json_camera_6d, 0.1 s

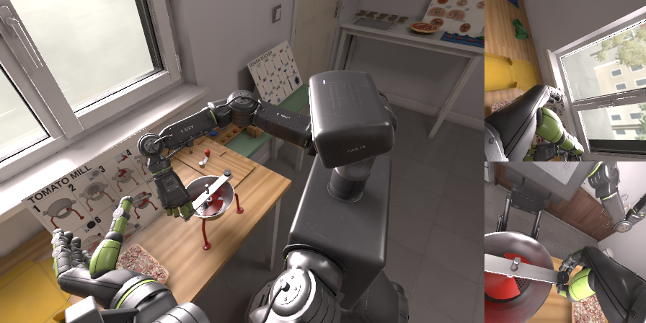R -175 149 807, 3 71 70, 56 57 -60, 21, tips 15 29 124, 24 64 126, 6 66 125, -10 40 66, -21 39 60. L -223 89 396, -29 -73 62, 89 -45 -11, 96, tips 15 12 123, 21 -106 124, 4 -106 125, -13 -107 122, -28 -104 102. Base. Camera 841, -3 -71 -70
{"right": {"position": [-0.175, 0.149, 0.807], "rotation": [0.829, -0.411, 0.380, 0.559, 0.572, -0.600], "gripper": 0.021, "thumb": [0.015, 0.029, 0.124], "index": [0.024, 0.064, 0.126], "middle": [0.006, 0.066, 0.125], "ring": [-0.010, 0.040, 0.066], "little": [-0.021, 0.039, 0.060]}, "left": {"position": [-0.223, 0.089, 0.396], "rotation": [-0.360, -0.514, -0.779, 0.886, -0.451, -0.112], "gripper": 0.096, "thumb": [0.015, 0.012, 0.123], "index": [0.021, -0.106, 0.124], "middle": [0.004, -0.106, 0.125], "ring": [-0.013, -0.107, 0.122], "little": [-0.028, -0.104, 0.102]}, "base": [0.000, 0.000, 0.000]}

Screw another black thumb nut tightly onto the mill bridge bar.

{"right": {"position": [-0.176, 0.149, 0.808], "rotation": [0.829, -0.412, 0.379, 0.558, 0.574, -0.599], "gripper": 0.003, "thumb": [0.017, 0.051, 0.116], "index": [0.022, 0.052, 0.122], "middle": [0.006, 0.055, 0.121], "ring": [-0.010, 0.040, 0.064], "little": [-0.021, 0.039, 0.058]}, "left": {"position": [-0.223, 0.089, 0.396], "rotation": [-0.359, -0.515, -0.779, 0.886, -0.451, -0.111], "gripper": 0.096, "thumb": [0.015, 0.012, 0.123], "index": [0.021, -0.106, 0.124], "middle": [0.004, -0.106, 0.125], "ring": [-0.013, -0.107, 0.122], "little": [-0.028, -0.104, 0.102]}, "base": [0.000, 0.000, 0.000]}
